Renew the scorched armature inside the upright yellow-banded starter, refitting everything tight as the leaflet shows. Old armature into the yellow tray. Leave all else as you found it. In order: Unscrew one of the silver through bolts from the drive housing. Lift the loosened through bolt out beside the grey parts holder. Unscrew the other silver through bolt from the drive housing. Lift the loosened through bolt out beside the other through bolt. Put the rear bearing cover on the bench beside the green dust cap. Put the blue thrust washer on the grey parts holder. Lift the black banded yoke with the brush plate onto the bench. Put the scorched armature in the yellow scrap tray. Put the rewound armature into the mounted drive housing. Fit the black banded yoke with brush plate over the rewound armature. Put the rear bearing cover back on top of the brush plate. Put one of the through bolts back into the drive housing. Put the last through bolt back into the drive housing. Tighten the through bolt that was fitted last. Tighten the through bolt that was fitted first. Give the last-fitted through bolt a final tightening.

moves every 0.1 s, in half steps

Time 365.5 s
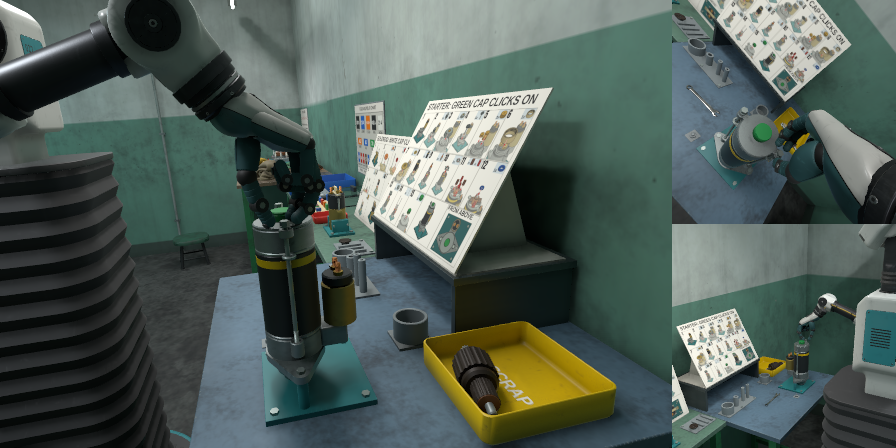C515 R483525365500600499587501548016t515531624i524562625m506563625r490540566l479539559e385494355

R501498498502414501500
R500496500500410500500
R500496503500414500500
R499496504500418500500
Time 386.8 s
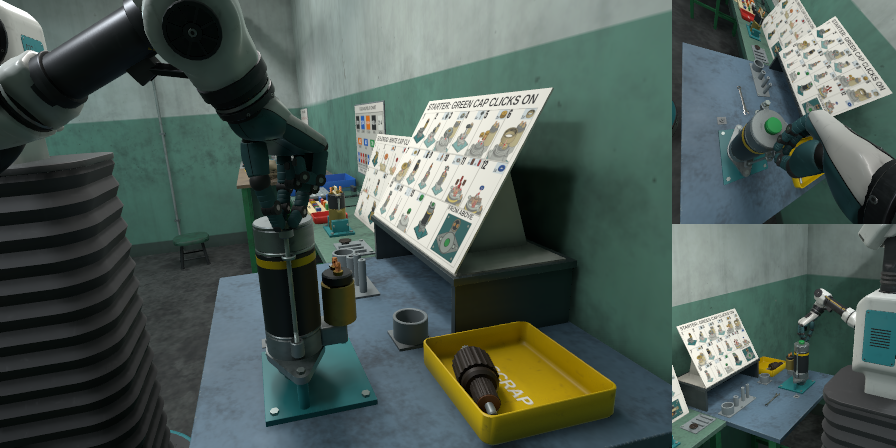C515 R483526365500600499558501582000t515539624i524554625m506555625r490541559l479540554e399493364

R497498503501590498500
R496498505501588498500
R498498506501586498500m500494498r499501498l500501498
R499498504500586500500
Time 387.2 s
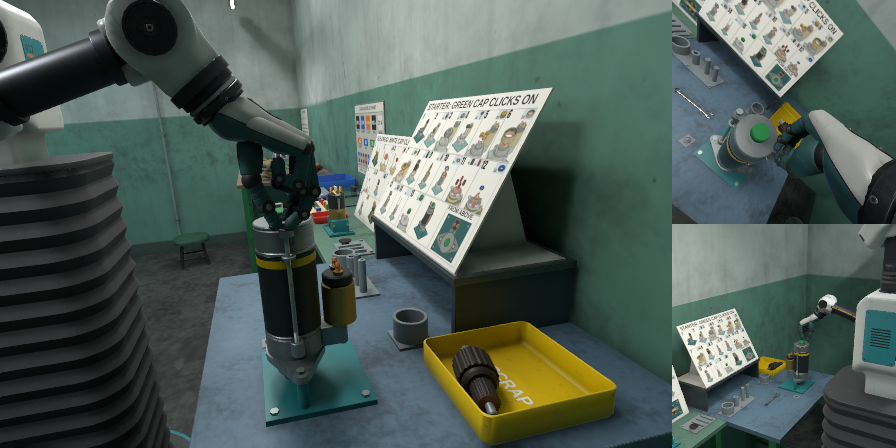C515 R483526365500600500595500532000t515539624i524554625m506555625r490542557l478541552e383495355

R499498504500590500500
R499500504500598500500
R499500504500606500500
R500500503500608500500
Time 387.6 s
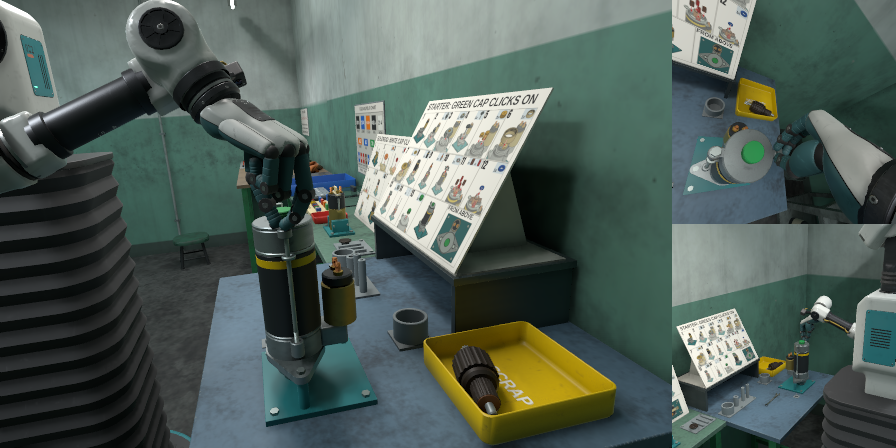C515 R483526365500600501593500462000t515539624i524554625m507555626r490542556l478541551e384507365

R500500503500608500500
R499498502499608502500
R499500502499608502500
R499500502499608502500
